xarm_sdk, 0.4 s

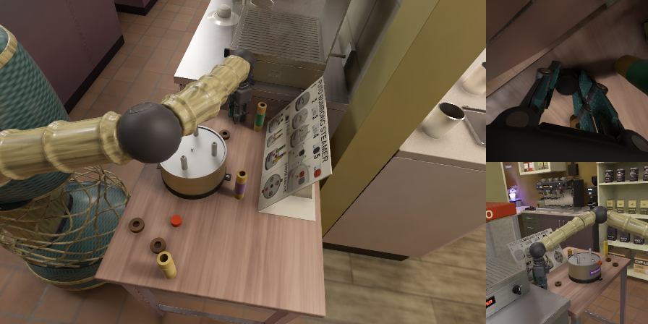R 751 207 27, 0 0 -100, 54 -84 0, 31. Camera 710 -580 756, 7 61 -79, 100 1 10
arm.set_servo_cartesian([751.1, 206.8, 26.6, 179.8, -0.2, 32.4])
arm.set_gripper_position(236)

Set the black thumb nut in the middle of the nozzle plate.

arm.set_servo_cartesian([751.0, 205.7, 47.9, 179.8, -0.2, 33.9])
arm.set_gripper_position(192)
